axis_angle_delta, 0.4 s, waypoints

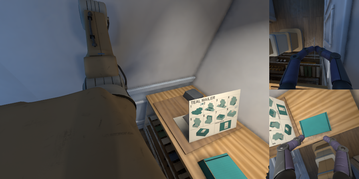R 407 -54 316, 42 -3 -91, -42 -89 -17, 54, tips 0 -36 146, 0 34 146. L -66 604 192, -21 -9 -97, -1 100 -9, 0, tips 0 8 145, 0 -5 145. Base. Head 72 41. Camera 41 84 689, 24 71 -66, 95 -32 0

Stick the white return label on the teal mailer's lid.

right position: 0.0 0.0 0.0; rotation: 0.57 -0.81 0.09 0.1; thumb: 0.0 0.0 0.0; index: 0.0 0.0 0.0
left position: 0.0 0.0 0.0; rotation: 0.39 0.90 -0.19 0.1; thumb: 0.0 -0.3 -0.1; index: 0.0 0.3 -0.1
base: 0.1 -0.2 1.8
